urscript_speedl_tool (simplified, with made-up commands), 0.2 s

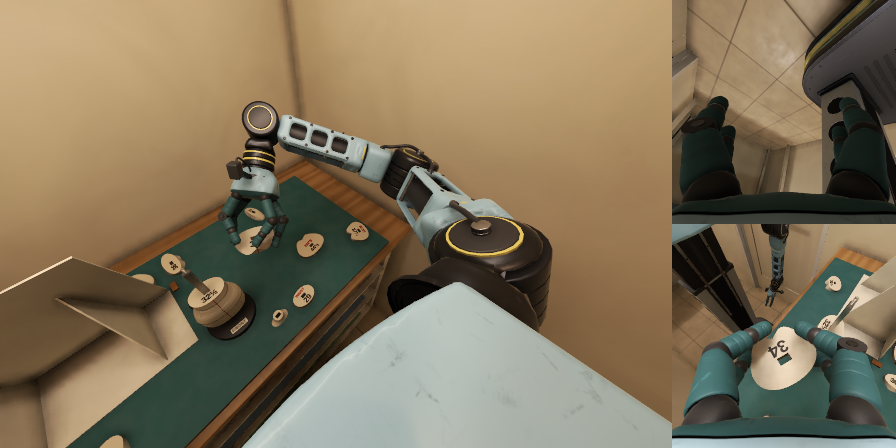R -164 351 252, -10 62 -78, -99 0 13, 22, tips 19 -20 130, 19 18 130, -19 43 131, -19 -42 131. L -109 974 -375, 39 90 -21, 8 19 98, 112, tips 19 66 131, 19 -66 131, -19 -66 131, -19 66 131. Base. Head -46 50. Camera 1479, 0 77 64, 100 0 0

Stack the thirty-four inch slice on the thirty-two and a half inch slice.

right: speedl(in_tool([0.137, 0.172, 0.052, 0.47, -0.01, -0.36]), a=5)
right: rq_move(205)
right: set_thumb([0.000, 0.000, 0.000])
right: set_index([0.000, 0.000, 0.000])
right: set_middle([0.000, 0.000, 0.000])
right: set_ring([0.000, 0.000, 0.000])
left: speedl(in_tool([0.000, 0.000, 0.000, 0.00, 0.00, 0.00]), a=5)
left: rq_move(0)
left: set_thumb([0.000, 0.000, 0.000])
left: set_index([0.000, 0.000, 0.000])
left: set_middle([0.000, 0.000, 0.000])
left: set_ring([0.000, 0.000, 0.000])
set_base([0.000, 0.000, 0.00])
set_head([0.00, 0.00])
